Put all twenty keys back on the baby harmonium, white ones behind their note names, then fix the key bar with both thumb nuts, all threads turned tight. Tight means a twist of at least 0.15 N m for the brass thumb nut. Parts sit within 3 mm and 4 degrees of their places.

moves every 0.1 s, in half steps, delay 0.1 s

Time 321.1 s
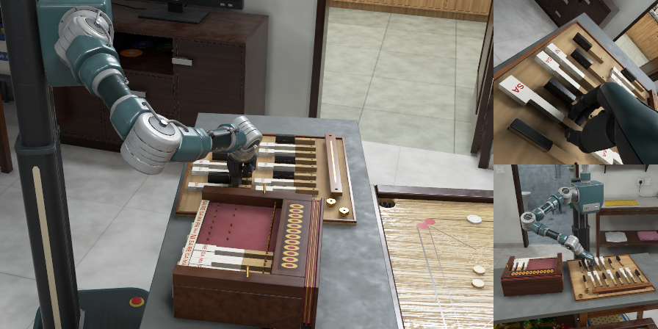C530 R497734641500600500498500600009t515536625i522561626m504559625r490541566l479539560e456661554

Rt501514497i499493499m500492496
Rt501516496m500492496
Rt501517495i500492498m500492496
Rt500518494i500492497
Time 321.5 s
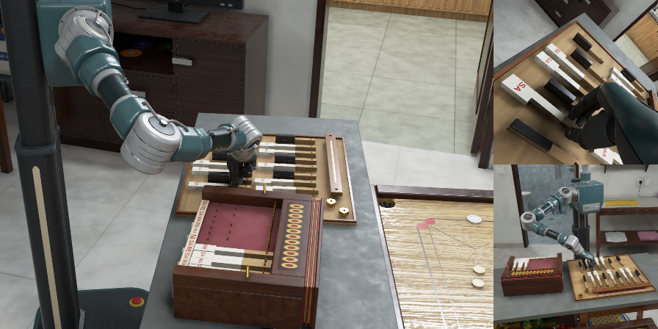C530 R497734641500600500497500600007t515537625i522560626m503558625r490541566l479539560e456660554

Rt500518494
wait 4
R498502500
hold
hold
R498494502
R498482502
R498466502
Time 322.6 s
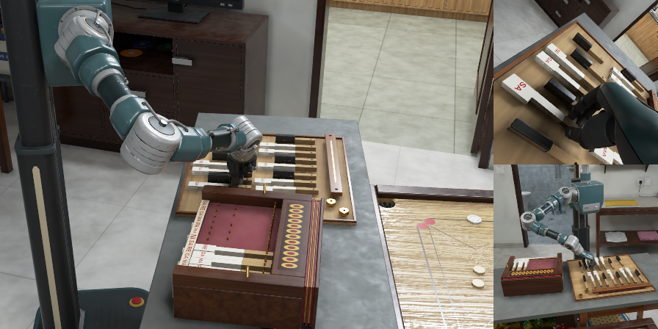C530 R497733641500600500497500600007t515537625i522561626m502558625r490541566l479539560e455660553

R498458500
R496470501
R498488502
hold
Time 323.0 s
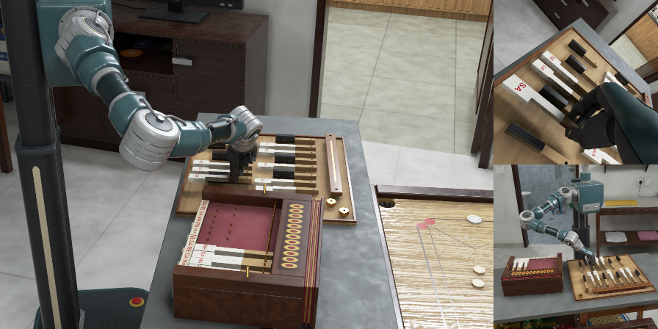C530 R496727641500600500497500600007t515537625i522561626m502558625r490541566l479539560e455658552

hold
R498480502
R496460503
R498442502
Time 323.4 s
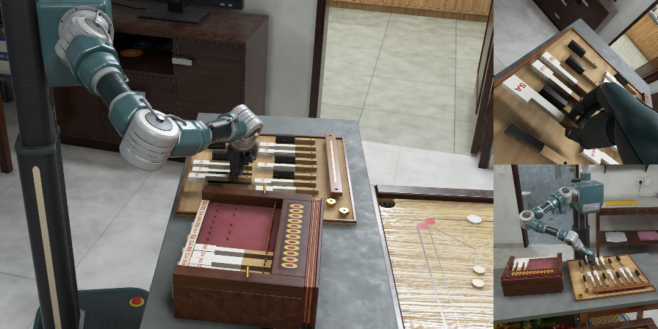C530 R497724641500600500498500600007t515537625i522561626m502558625r490541566l479539560e455656552

R498428500
R500410500
R501402492500500502500
R503408467
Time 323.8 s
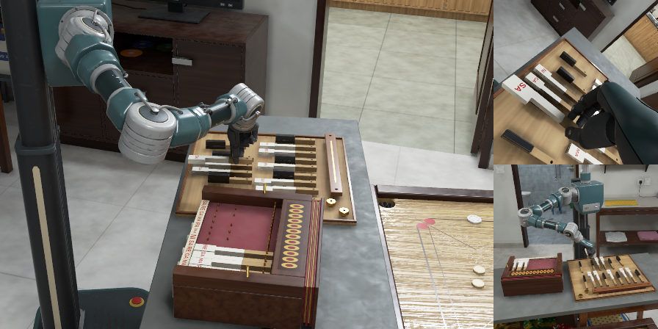C530 R497708640500600500497500600007t515537625i522561626m502558625r490541566l479539560e454651549

R506424440
R508452414
R511478399498502502500
R513494394
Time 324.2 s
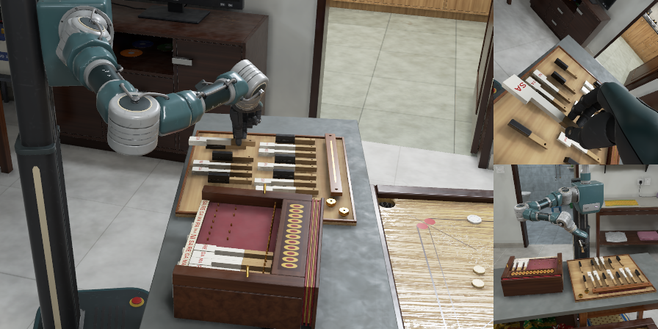C530 R499695626499600500498500600007t515537625i522561626m502558625r490541566l479539560e444644543

R513498394498500502500
R513500394498500502500
R512500392
R510500393498502502500
